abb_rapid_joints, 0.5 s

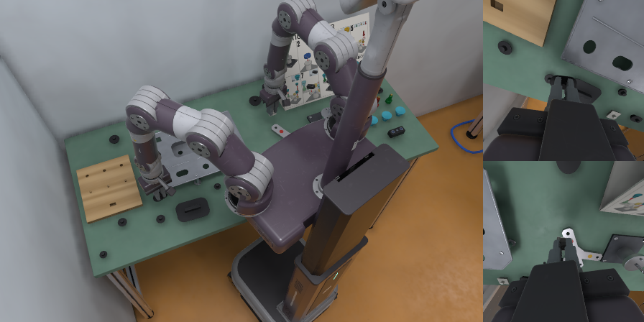R joints 0 40 28 105 -3 7 2, 390 -191 114, -1 -1 -100, 1 -100 1, 11. L joints 27 40 34 100 -5 6 -26, 353 342 98, 0 1 -100, -6 -100 -1, 11. Torso joints 882. Base. Camera -344 530 1365, 42 -33 -85, -62 -79 0
T_ROB_R: MoveAbsJ [0.2,40.4,27.9,104.9,-2.8,7.3,1.7], vmax, fine, tool0;
T_ROB_R: g_MoveTo 11.1;
T_ROB_L: MoveAbsJ [27.4,40.2,33.7,99.8,-4.8,6.2,-25.9], vmax, fine, tool0;
T_ROB_L: g_MoveTo 11.1;
Set_torso [882.5];
Set_base [0.0,0.0,0.0];

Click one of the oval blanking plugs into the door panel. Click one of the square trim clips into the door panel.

T_ROB_R: MoveAbsJ [-14.2,51.2,19.6,86.9,0.2,22.2,10.9], vmax, fine, tool0;
T_ROB_R: g_MoveTo 0.0;
T_ROB_L: MoveAbsJ [16.5,39.2,33.4,100.8,-3.1,6.7,-23.9], vmax, fine, tool0;
T_ROB_L: g_MoveTo 0.0;
Set_base [-0.1,0.0,0.0];
